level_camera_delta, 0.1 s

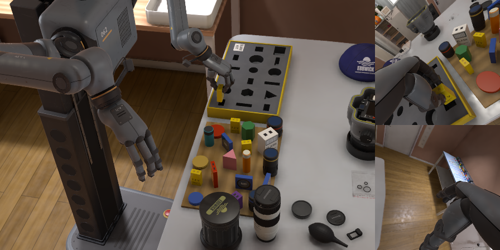R -176 917 884, -1 100 0, 64 1 -77, 96, tips 17 -13 122, 29 106 123, 6 107 125, -18 107 121. L 21 1379 1646, -1 100 0, -96 -1 26, 15, tips 16 -31 123, 25 -62 125, 6 -62 124, -14 -43 56. Base. Camera 1517, -5 69 72, 100 7 0

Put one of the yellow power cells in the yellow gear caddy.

R500500500 L502512517500499500486t502486495i499508497m500507497r500500500 B500500500
